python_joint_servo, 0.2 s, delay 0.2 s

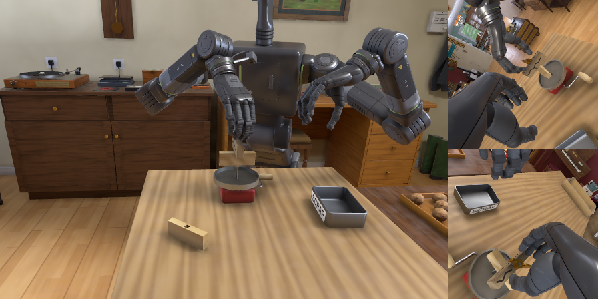R joints 83 12 -53 95 59 -89 19, 523 55 935, 1 0 -100, 65 76 0, 41, tips 16 19 125, 21 75 126, 4 75 125, -12 76 122, -28 77 109. L joints 61 51 -15 111 92 -90 -35, 486 240 973, 30 -7 -95, -25 96 -15, 44, tips 15 -18 124, 21 -76 125, 4 -76 125, -12 -77 122, -27 -79 109. Torso joints 180. Base. Camera 1227 259 1153, -89 -30 -34, -33 94 3
right.servo_j([1.445, 0.201, -0.926, 1.661, 1.036, -1.552, 0.334])
right.gripper.move(0.041)
right.move_thumb(0.016, 0.019, 0.125)
right.move_index(0.021, 0.075, 0.126)
right.move_middle(0.004, 0.075, 0.125)
right.move_ring(-0.012, 0.076, 0.122)
right.move_little(-0.028, 0.077, 0.109)
left.servo_j([1.058, 0.888, -0.270, 1.932, 1.603, -1.563, -0.613])
left.gripper.move(0.044)
left.move_thumb(0.015, -0.018, 0.124)
left.move_index(0.021, -0.076, 0.125)
left.move_middle(0.004, -0.076, 0.125)
left.move_ring(-0.012, -0.077, 0.122)
left.move_little(-0.027, -0.079, 0.109)
torso.move(0.180)
base.move(0.000, 0.000, 0.000)

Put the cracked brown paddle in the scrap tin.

right.servo_j([1.441, 0.202, -0.924, 1.663, 1.039, -1.551, 0.336])
right.gripper.move(0.037)
right.move_thumb(0.015, 0.023, 0.125)
right.move_index(0.021, 0.071, 0.126)
right.move_middle(0.004, 0.073, 0.125)
right.move_ring(-0.012, 0.073, 0.122)
right.move_little(-0.028, 0.075, 0.109)
left.move_thumb(0.015, -0.017, 0.124)
left.move_index(0.021, -0.077, 0.125)
left.move_little(-0.027, -0.078, 0.109)
